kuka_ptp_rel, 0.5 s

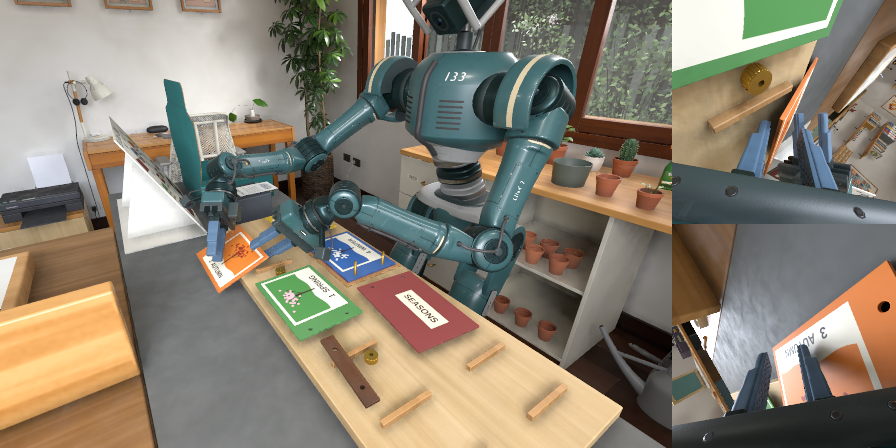R joints 52 15 -37 59 -113 61 48, 663 -69 45, 39 63 -68, -35 -58 -74, 30. L joints 29 8 -33 95 -155 57 111, 578 -12 56, 65 -52 -55, 64 -2 77, 30. Torso joints 432. Base. Camera 810 628 423, -49 -76 -43, -83 55 -1

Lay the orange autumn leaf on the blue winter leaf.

R: GRIP(30.0)
L: PTP_REL {A1 1.31, A2 -0.60, A3 0.11, A4 -3.30, A5 0.93, A6 -1.59, A7 -1.27}
